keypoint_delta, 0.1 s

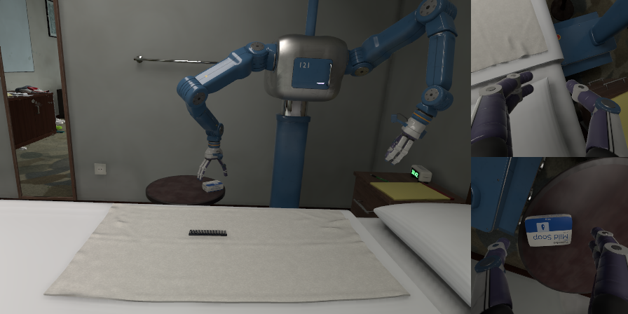R -88 526 1503, -1 100 -1, -84 -1 -54, 126, tips 0 -74 146, 12 73 147, -12 73 147. L 560 276 1075, -41 90 17, 32 -3 95, 52, tips 0 35 145, 12 -34 147, -12 -33 147. Camera 1101, 1 27 96, 100 -5 0

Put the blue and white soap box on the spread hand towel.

R498518497497498501508502505t500505500i500496500m500496500 L500500500501500504498500496t500500500i500499500m500500500
